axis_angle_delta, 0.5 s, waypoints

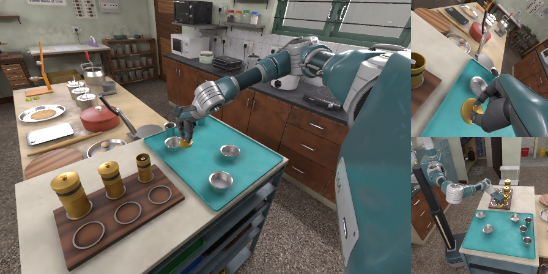R 516 -287 147, 0 0 -100, 91 -42 0, 4, tips 15 31 125, 16 56 126, 7 44 67, -10 42 59, -21 41 54. Base. Camera 207 234 559, 33 -76 -56, -90 -43 5

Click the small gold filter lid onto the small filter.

position: 6.4 10.4 2.6; rotation: -0.70 -0.71 -0.01 0.3; gripper: 0.0; thumb: 0.0 0.6 -0.1; index: 0.1 -0.6 -0.2; middle: 0.0 0.0 0.0; ring: 0.0 0.0 0.1; little: 0.0 -0.1 0.1
base: 0.0 0.0 0.0
